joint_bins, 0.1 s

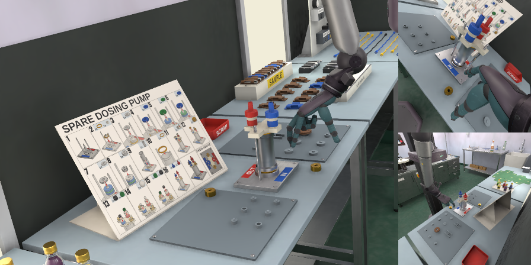R joints 29 84 -7 106 -58 -49 6, 381 -93 875, -5 13 -99, 92 38 0, 96, tips 15 -12 123, 24 106 124, 6 106 125, -10 40 66, -21 40 59. Torso joints 971. Base. Camera -12 1119 1369, 50 -80 -32, -86 -49 -13

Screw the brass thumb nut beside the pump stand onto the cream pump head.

128 128 128 128 128 127 128 255 128 128 128 128 128 128 128 128 128 128 128 128 128 128 128 128 128 128 128
